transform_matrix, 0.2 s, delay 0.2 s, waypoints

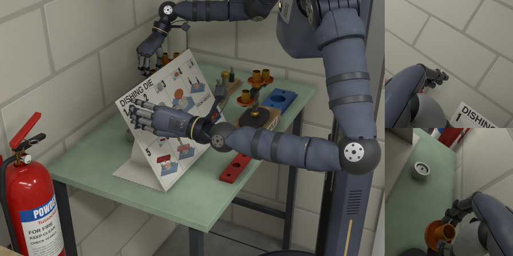R 490 -416 141, 0 -1 -100, 73 68 0, 26, tips 15 26 124, 24 67 125, 6 67 125, -10 40 66, -22 39 59. L 477 133 303, 36 -91 -18, -90 -29 -32, 96, tips 15 12 123, 21 -106 124, 4 -106 125, -13 -107 122, -28 -104 102. Base. Camera 451 1397 989, -5 -86 -51, -100 6 -2
right matrix: -0.683 0.731 0.004 0.490 0.731 0.683 -0.008 -0.416 -0.009 -0.002 -1.000 0.141; gripper: 0.026; thumb: 0.015 0.026 0.124; index: 0.024 0.067 0.125; middle: 0.006 0.067 0.125; ring: -0.010 0.040 0.066; little: -0.022 0.039 0.059
left matrix: -0.234 -0.902 0.363 0.477 -0.281 -0.294 -0.913 0.133 0.931 -0.316 -0.184 0.303; gripper: 0.096; thumb: 0.015 0.012 0.123; index: 0.021 -0.106 0.124; middle: 0.004 -0.106 0.125; ring: -0.013 -0.107 0.122; little: -0.028 -0.104 0.102
base: 0.000 0.000 0.000

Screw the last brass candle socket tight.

right matrix: -0.690 0.724 0.005 0.490 0.724 0.690 -0.003 -0.416 -0.006 0.002 -1.000 0.141; gripper: 0.024; thumb: 0.015 0.028 0.123; index: 0.023 0.065 0.125; middle: 0.006 0.065 0.125; ring: -0.010 0.040 0.065; little: -0.021 0.039 0.059
left matrix: -0.235 -0.902 0.363 0.476 -0.281 -0.294 -0.914 0.133 0.931 -0.317 -0.184 0.303
